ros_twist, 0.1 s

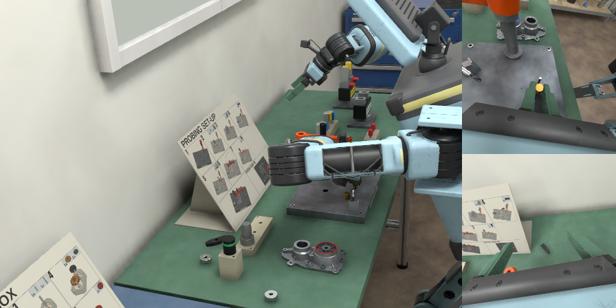R 552 -288 251, 73 10 -68, 13 -99 0, 110. L 309 -70 55, -19 -70 -69, -96 27 0, 14. Base. Camera 2 1559 902, 36 -84 -41, -93 -36 -8

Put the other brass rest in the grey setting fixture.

right_twist: {linear: {x: 0.000, y: 0.000, z: 0.000}, angular: {x: 0.00, y: 0.00, z: 0.00}}
right_gripper: {position: 0.110}
left_twist: {linear: {x: 0.000, y: 0.001, z: -0.032}, angular: {x: 0.00, y: 0.00, z: 0.00}}
left_gripper: {position: 0.006}
cmd_vel: {linear: {x: 0.000, y: 0.000}, angular: {z: 0.00}}
